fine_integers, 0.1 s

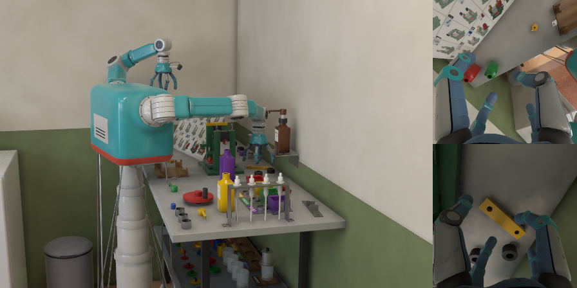R 580 -115 39, -1 -1 -100, 74 -68 0, 120, tips 0 -67 123, 28 0 123, 0 66 123, -28 0 123. L 310 348 344, -1 0 -100, -1 -100 0, 38, tips 0 25 123, 63 0 123, 0 -27 123, -63 0 123. Base. Camera -793 -2230 646, 47 86 -21, 88 -48 0
58017,-11481,3941,28749,12612,-124,11985,0,-6697,12329,2831,0,12296,0,6628,12339,-2797,0,12300,31012,34819,34381,31409,-165,-128,3806,0,2496,12309,6282,0,12347,0,-2650,12297,-6316,0,12284,0,0,0

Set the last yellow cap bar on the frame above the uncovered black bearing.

57848,-11549,2328,28759,12595,-131,12058,0,-6801,12331,2856,0,12369,0,6689,12307,-2867,0,12372,31025,34797,34383,31411,-164,-123,3779,0,2491,12312,6346,0,12281,0,-2709,12312,-6347,0,12299,0,0,0
